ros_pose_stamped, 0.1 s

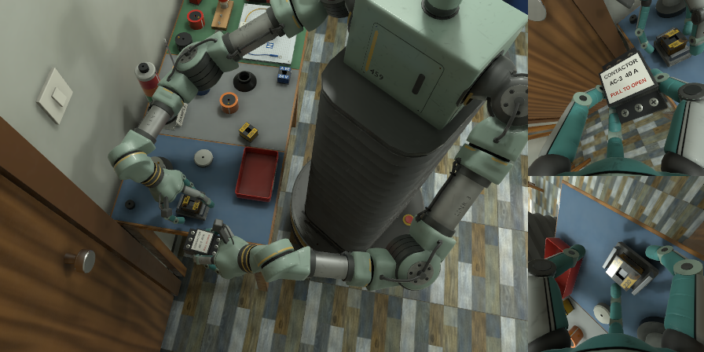R 550 -238 51, -25 43 -87, 42 -75 -50, 85, tips 0 -57 147, 48 28 147, -35 20 147. L 634 -92 131, 39 -69 -61, -87 -49 0, 32, tips 0 57 146, 4 -6 146, -5 -6 146. Base. Camera 687 216 1146, -27 -31 -91, -70 71 -3
right_pose: {position: {x: 0.5495, y: -0.2378, z: 0.0514}, orientation: {x: -0.934, y: -0.245, z: 0.068, w: 0.250}}
right_gripper: {position: 0.0853}
right_thumb: {thumb_x: 0.0000, thumb_y: -0.0567, thumb_z: 0.1470}
right_index: {index_x: 0.0477, index_y: 0.0278, index_z: 0.1466}
right_middle: {middle_x: -0.0347, middle_y: 0.0200, middle_z: 0.1466}
left_pose: {position: {x: 0.6341, y: -0.0922, z: 0.1310}, orientation: {x: 0.775, y: -0.453, z: 0.380, w: 0.221}}
left_gripper: {position: 0.0319}
left_thumb: {thumb_x: 0.0000, thumb_y: 0.0568, thumb_z: 0.1457}
left_index: {index_x: 0.0041, index_y: -0.0060, index_z: 0.1457}
left_middle: {middle_x: -0.0050, middle_y: -0.0059, middle_z: 0.1461}
base: {forward: 0.0000, left: 0.0000, turn_left: 0.000}

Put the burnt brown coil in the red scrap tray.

right_pose: {position: {x: 0.5495, y: -0.2379, z: 0.0512}, orientation: {x: -0.934, y: -0.245, z: 0.068, w: 0.250}}
right_gripper: {position: 0.0710}
right_thumb: {thumb_x: 0.0000, thumb_y: -0.0465, thumb_z: 0.1470}
right_index: {index_x: 0.0377, index_y: 0.0218, index_z: 0.1466}
right_middle: {middle_x: -0.0339, middle_y: 0.0199, middle_z: 0.1465}
left_pose: {position: {x: 0.6338, y: -0.0922, z: 0.1315}, orientation: {x: 0.776, y: -0.453, z: 0.379, w: 0.222}}
left_gripper: {position: 0.0464}
left_thumb: {thumb_x: 0.0000, thumb_y: 0.0034, thumb_z: 0.1291}
left_index: {index_x: -0.0391, index_y: 0.0222, index_z: 0.0857}
left_middle: {middle_x: 0.0384, middle_y: 0.0222, middle_z: 0.0856}
base: {forward: 0.0000, left: -0.0001, turn_left: 0.000}
